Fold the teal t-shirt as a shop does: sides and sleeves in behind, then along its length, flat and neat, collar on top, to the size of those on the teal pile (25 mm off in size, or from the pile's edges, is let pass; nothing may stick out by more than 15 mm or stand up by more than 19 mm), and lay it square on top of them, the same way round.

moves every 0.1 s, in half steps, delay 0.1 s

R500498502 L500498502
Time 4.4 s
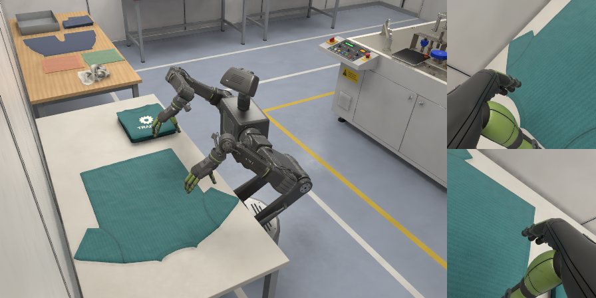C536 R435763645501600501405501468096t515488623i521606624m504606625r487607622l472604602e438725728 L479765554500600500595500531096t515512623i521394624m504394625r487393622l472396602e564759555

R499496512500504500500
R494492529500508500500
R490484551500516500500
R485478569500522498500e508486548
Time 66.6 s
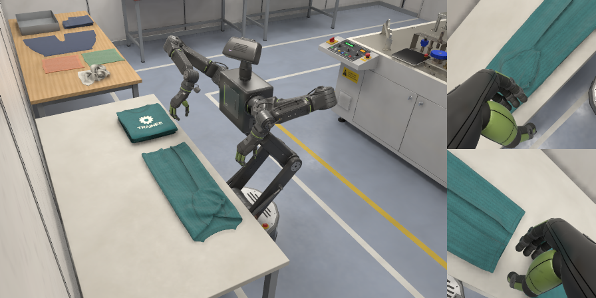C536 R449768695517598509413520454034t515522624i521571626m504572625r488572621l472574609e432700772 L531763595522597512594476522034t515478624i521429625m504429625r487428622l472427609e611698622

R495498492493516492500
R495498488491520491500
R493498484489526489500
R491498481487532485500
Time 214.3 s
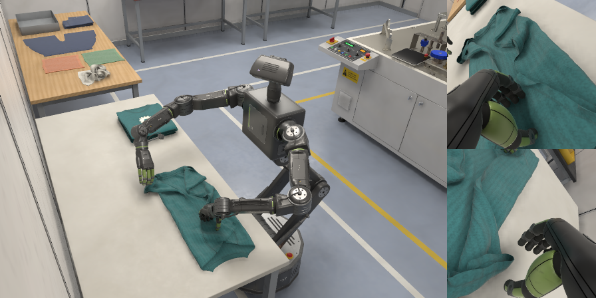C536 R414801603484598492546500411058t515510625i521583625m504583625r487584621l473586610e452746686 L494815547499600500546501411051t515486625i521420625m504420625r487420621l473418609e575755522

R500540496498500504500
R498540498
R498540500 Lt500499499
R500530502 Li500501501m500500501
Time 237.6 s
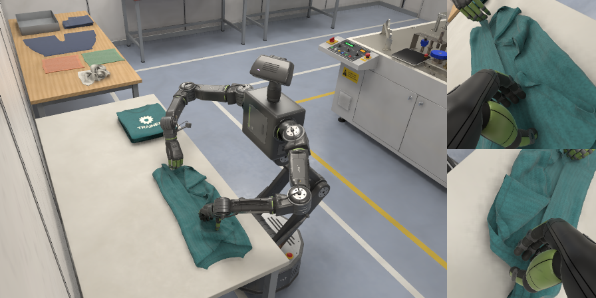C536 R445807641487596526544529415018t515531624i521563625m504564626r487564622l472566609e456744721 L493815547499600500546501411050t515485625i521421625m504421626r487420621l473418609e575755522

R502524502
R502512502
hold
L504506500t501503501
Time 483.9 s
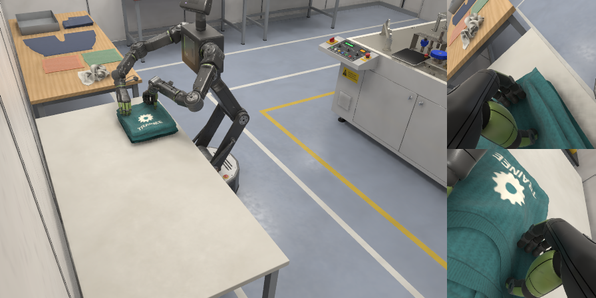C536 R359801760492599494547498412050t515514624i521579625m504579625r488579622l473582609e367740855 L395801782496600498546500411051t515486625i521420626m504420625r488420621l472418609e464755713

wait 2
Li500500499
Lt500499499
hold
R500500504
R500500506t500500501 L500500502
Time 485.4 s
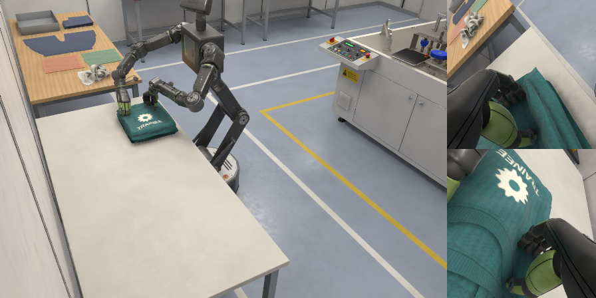C536 R358802763492600494546499411050t515515625i520580626m504579625r488580622l473582609e366741857 L396802783496600498547500412050t515486625i521421625m504421625r488420621l472418609e464756714

R499498510 L501498508
R499498508t500498500
L502500504
Lt501500500
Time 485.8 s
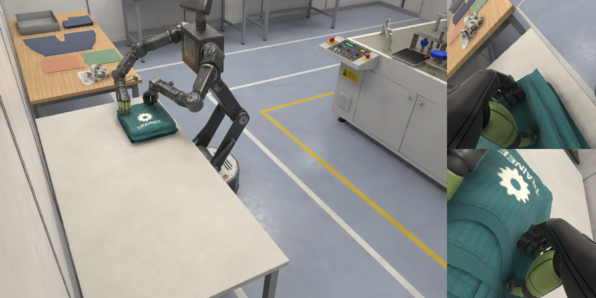C536 R357802764491599494546499411050t515514624i521580625m504579625r488580622l473582609e366741859 L395802784496600498547500412050t515486624i521421625m504421625r488420621l472418609e464756714

hold
L500498502
hold
Lt501499500
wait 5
R502480504 L502480504
R500460504498500498500i500499500 L502458502498502502500
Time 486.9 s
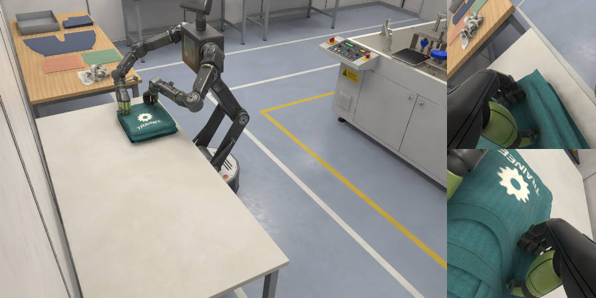C536 R357802764491599494546499411050t515514624i521579625m504579625r488580622l473582609e366741859 L396802784496600498547500412050t515486624i521421625m504421625r488420621l472418609e464756714

R499438508496500500500t500500501 L504436498496502504500
R497426512492500503500t500501500 L510420493496500506500t499500500
R495428518488498505500 L515416485495500510500
R496440526484498505500i500501500 L520422474491500515500
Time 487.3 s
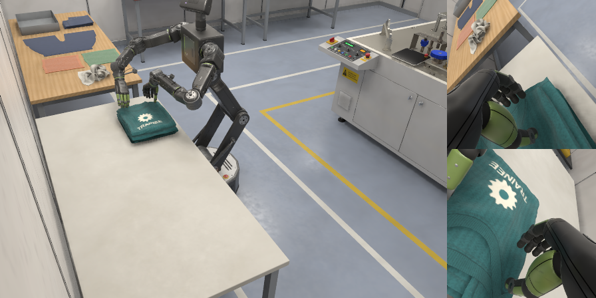C536 R356789766490599490546495411050t515514625i521579625m504579625r488580622l473582609e364736864 L396787782492600496546500411050t515485624i521421625m504421625r488420621l472418609e462751712

R494452531483498507500e494486553 L525428464489500517500
R494464533483496507500 L531434456489500515500
R494468533484496505500 L534438449491500513500
R492472533486498505500 L534442445491500513500
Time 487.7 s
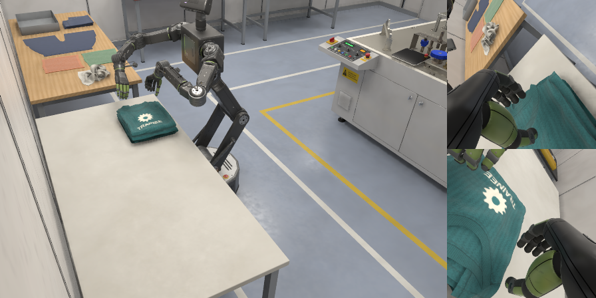C536 R354779772486596477549486414050t515515624i521579625m504579625r488580622l473582609e362733875 L402772773480597488546499411050t515485624i521421625m504421625r488420621l472418609e469742705

R493472535486498505500 L536444443491500513500
R493472535484498505500 L538446443491502513500
R493472537484498507500 L538450441491502513500
R493474539484498507500 L540454441493500513500
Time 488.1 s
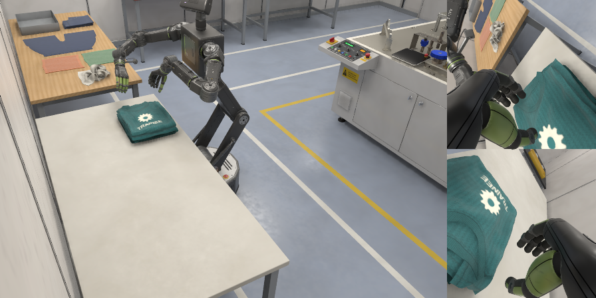C536 R352773779482592466551478416050t515515624i521580625m504579625r488580622l473582609e363733886 L409760760470594482546498411050t515485624i521421625m504421625r488420621l472418609e485733700

R493474539484498507500 L541456439493500513500
R493474539484500505500 L541460437495500514500
R493476541486500505500 L543462435495500514500
R493478541486500507500 L545464434495502512500
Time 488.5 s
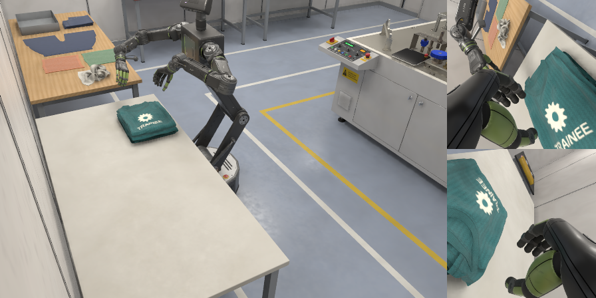C536 R350767786478587455552471420050t515514624i521580625m504579625r488580622l473582609e366734897 L417751746460589478546499411050t515485624i521421625m504421625r488420621l472418609e507722700

R493478541484500507500 L545468434495502512500
R493480541484500505500 L541472435495500512500
R494484533488500505500 L534478447497500510500
R496490524492500505500 L525486464496502506500e544478529
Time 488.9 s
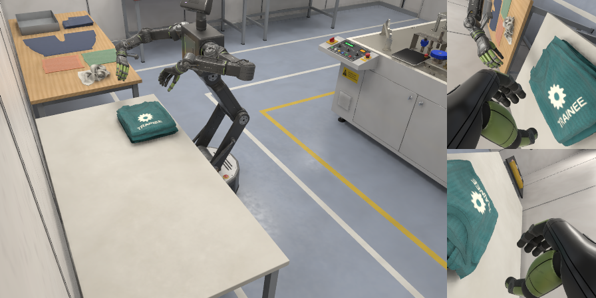C536 R348762795474580446553465423050t515514624i521580625m504579625r488580622l473582609e370735908 L427744731452584474547500412050t515485624i521421625m504421625r488420621l472418609e530707709

L514494479e519496513
R500498504 L504498494500500500500
hold
hold
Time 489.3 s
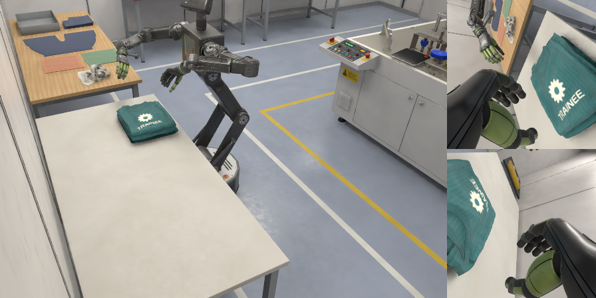C536 R347762797473578444554464424050t515514624i521580625m504579625r488580622l473582609e372736911 L429743727450582474546500411050t515485624i521421625m504421625r488420621l472418609e536705713

hold
hold
R502498502 L504498504
hold
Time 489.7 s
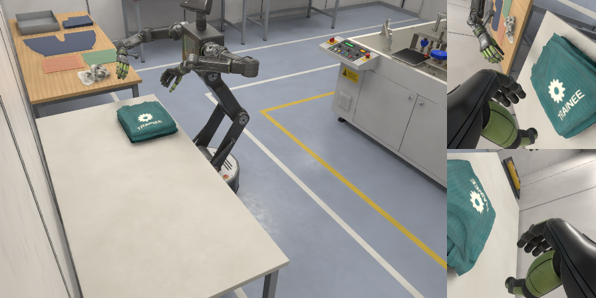C536 R347762797473578444554464424050t515514624i521580625m504579625r488580622l473582609e372736911 L429743727450582474546500411050t515485624i521421625m504421625r488420621l472418609e536705713

R502498500
hold
R502498502 L502498502
hold
R504504500498500498500
